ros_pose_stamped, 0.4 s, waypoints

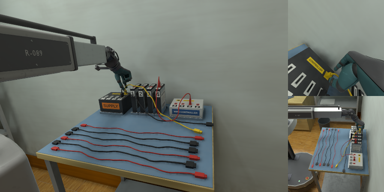R 872 130 130, 0 -18 -98, 100 -1 0, 8, tips 15 28 122, 15 67 123, 6 37 87, -8 32 79, -18 32 70. Base. Camera 1 -329 386, 88 35 -31, 34 -94 -9
pose: {position: {x: 0.8722, y: 0.1302, z: 0.1302}, orientation: {x: 0.707, y: 0.702, z: -0.061, w: 0.064}}
gripper: {position: 0.0084}
thumb: {thumb_x: 0.0152, thumb_y: 0.0283, thumb_z: 0.1222}
index: {index_x: 0.0152, index_y: 0.0669, index_z: 0.1228}
middle: {middle_x: 0.0060, middle_y: 0.0366, middle_z: 0.0870}
ring: {ring_x: -0.0083, ring_y: 0.0317, ring_z: 0.0786}
little: {little_x: -0.0180, little_y: 0.0324, little_z: 0.0703}
base: {forward: 0.0000, left: 0.0000, turn_left: 0.000}

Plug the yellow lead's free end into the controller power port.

pose: {position: {x: 0.8655, y: 0.1490, z: 0.1702}, orientation: {x: 0.707, y: 0.702, z: -0.060, w: 0.064}}
gripper: {position: 0.0068}
thumb: {thumb_x: 0.0152, thumb_y: 0.0293, thumb_z: 0.1222}
index: {index_x: 0.0152, index_y: 0.0659, index_z: 0.1228}
middle: {middle_x: 0.0060, middle_y: 0.0367, middle_z: 0.0868}
ring: {ring_x: -0.0091, ring_y: 0.0311, ring_z: 0.0775}
little: {little_x: -0.0179, little_y: 0.0325, little_z: 0.0703}
base: {forward: 0.0002, left: 0.0000, turn_left: 0.000}
